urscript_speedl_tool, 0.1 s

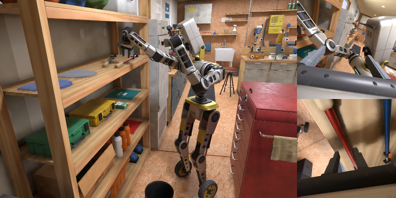R -189 214 1644, -11 90 42, -92 -25 29, 38. L 151 93 1353, 0 7 100, 99 -13 1, 110. Camera 1539, -1 34 94, 100 2 0

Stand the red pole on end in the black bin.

speedl(in_tool([0.040, -0.006, -0.024, 0.05, 0.03, -0.28]), a=5) # right
rq_move(167) # right
speedl(in_tool([0.000, 0.000, 0.000, 0.00, 0.00, 0.00]), a=5) # left
rq_move(0) # left
